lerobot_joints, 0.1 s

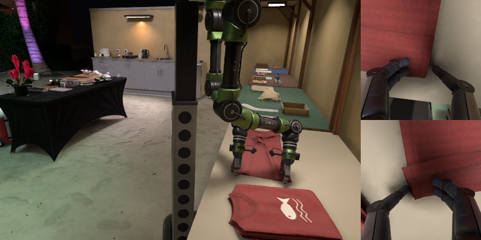R joints -9 -10 87 -31 -96 -59, 356 -228 819, 2 6 -100, 34 94 7, 45, tips 0 -32 145, 12 30 147, -12 30 146. L joints -76 -5 82 26 -49 133, 143 -152 819, 2 6 -100, -34 -94 -6, 45, tips 0 31 146, 12 -31 147, -12 -31 147. Torso joints 793. Base. Camera -201 -1218 1448, 5 94 -32, 100 -5 1
{"right_j1.pos": -8.7, "right_j2.pos": -9.8, "right_j3.pos": 86.9, "right_j4.pos": -31.3, "right_j5.pos": -95.5, "right_j6.pos": -59.0, "right_grip.pos": 36, "right_thumb_x.pos": 0.0, "right_thumb_y.pos": -32.1, "right_thumb_z.pos": 145.3, "right_index_x.pos": 11.5, "right_index_y.pos": 30.4, "right_index_z.pos": 146.7, "right_middle_x.pos": -11.5, "right_middle_y.pos": 30.5, "right_middle_z.pos": 146.4, "left_j1.pos": -75.6, "left_j2.pos": -5.1, "left_j3.pos": 82.3, "left_j4.pos": 26.4, "left_j5.pos": -49.0, "left_j6.pos": 132.9, "left_grip.pos": 36, "left_thumb_x.pos": 0.0, "left_thumb_y.pos": 31.3, "left_thumb_z.pos": 145.5, "left_index_x.pos": 11.5, "left_index_y.pos": -31.0, "left_index_z.pos": 146.7, "left_middle_x.pos": -11.5, "left_middle_y.pos": -31.2, "left_middle_z.pos": 146.7, "t1.pos": 793.4, "forward.pos": 0.0, "left.pos": 0.0, "turn_left.pos": 0.0}

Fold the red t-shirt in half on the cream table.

{"right_j1.pos": -8.6, "right_j2.pos": -9.8, "right_j3.pos": 86.6, "right_j4.pos": -31.1, "right_j5.pos": -95.2, "right_j6.pos": -59.0, "right_grip.pos": 37, "right_thumb_x.pos": 0.0, "right_thumb_y.pos": -32.0, "right_thumb_z.pos": 145.5, "right_index_x.pos": 11.5, "right_index_y.pos": 30.1, "right_index_z.pos": 146.6, "right_middle_x.pos": -11.5, "right_middle_y.pos": 30.6, "right_middle_z.pos": 146.4, "left_j1.pos": -75.5, "left_j2.pos": -4.9, "left_j3.pos": 81.9, "left_j4.pos": 26.2, "left_j5.pos": -49.3, "left_j6.pos": 133.0, "left_grip.pos": 37, "left_thumb_x.pos": 0.0, "left_thumb_y.pos": 30.9, "left_thumb_z.pos": 145.4, "left_index_x.pos": 11.5, "left_index_y.pos": -30.5, "left_index_z.pos": 146.7, "left_middle_x.pos": -11.5, "left_middle_y.pos": -30.8, "left_middle_z.pos": 146.7, "t1.pos": 792.8, "forward.pos": 0.0, "left.pos": 0.0, "turn_left.pos": 0.0}
